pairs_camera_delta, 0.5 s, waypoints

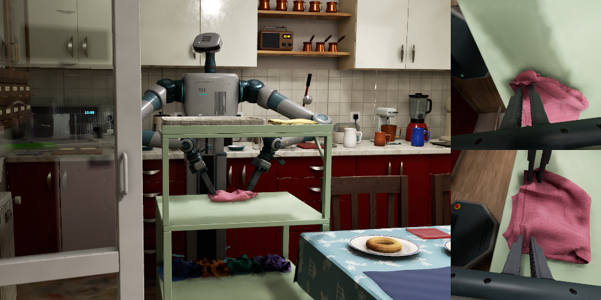R -60 196 2371, 44 87 20, 20 12 -97, 15. L 108 195 2404, -45 89 2, 20 13 -97, 14. Base. Camera 1301, 1 -99 -12

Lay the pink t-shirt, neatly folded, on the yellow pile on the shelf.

R: position x=+0 y=+2 z=+0 rotation rx=-0.2 ry=+0.3 rz=+0.0 grip=-13 | L: position x=+0 y=+2 z=+1 grip=-11 | base forward=+0 left=+0 turn_left=+0.0
